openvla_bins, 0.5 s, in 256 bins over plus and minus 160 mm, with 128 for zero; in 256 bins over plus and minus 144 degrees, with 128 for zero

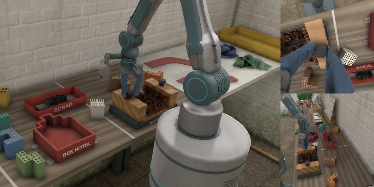R -64 0 1463, -11 88 47, -96 2 -27, 35. Base. Camera 843, 11 -87 -48

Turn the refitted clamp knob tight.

134 122 140 122 178 155 70 128 128 128
